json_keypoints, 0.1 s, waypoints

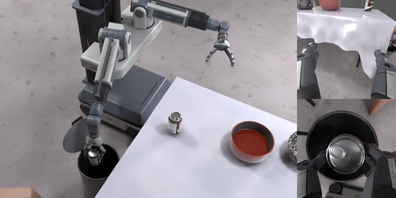R 203 -685 408, 10 -29 -95, -96 -29 -1, 58, tips 0 -39 145, 12 36 147, -12 36 147. L 628 58 735, 31 -92 -24, -95 -31 -2, 126, tips 0 75 145, 12 -74 147, -12 -74 147. Camera 983 -1529 2273, -29 57 -77, 88 48 2
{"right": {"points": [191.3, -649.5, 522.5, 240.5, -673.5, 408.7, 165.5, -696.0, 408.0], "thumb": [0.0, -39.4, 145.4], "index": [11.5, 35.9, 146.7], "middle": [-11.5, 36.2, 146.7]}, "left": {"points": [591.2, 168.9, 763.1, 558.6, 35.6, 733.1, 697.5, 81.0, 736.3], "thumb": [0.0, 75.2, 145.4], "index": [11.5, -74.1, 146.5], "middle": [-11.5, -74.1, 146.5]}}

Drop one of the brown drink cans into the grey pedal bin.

{"right": {"points": [190.8, -649.3, 482.2, 233.0, -675.3, 368.4, 172.1, -693.6, 367.8], "thumb": [0.0, -21.5, 142.4], "index": [11.5, 22.1, 144.6], "middle": [-11.5, 23.3, 144.0]}, "left": {"points": [591.7, 168.5, 722.7, 559.1, 35.1, 692.8, 697.9, 80.5, 696.0]}}
